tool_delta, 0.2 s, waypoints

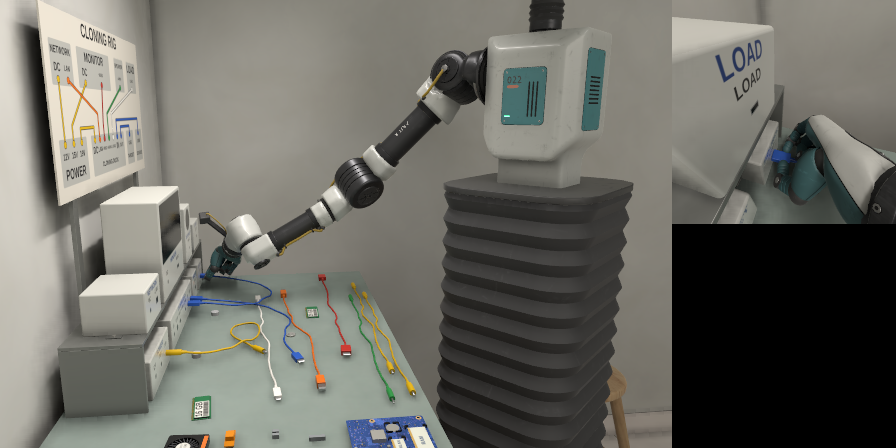R -354 448 1399, -55 84 -1, -6 -3 100, 4, tips 16 33 107, 18 59 109, 6 45 63, -11 43 56, -22 42 51. Base. Camera 470, 0 21 98, 100 0 0

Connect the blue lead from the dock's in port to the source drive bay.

R507498502500501500496t506526483i506476482m500500499r500500500l500500500 B500500500
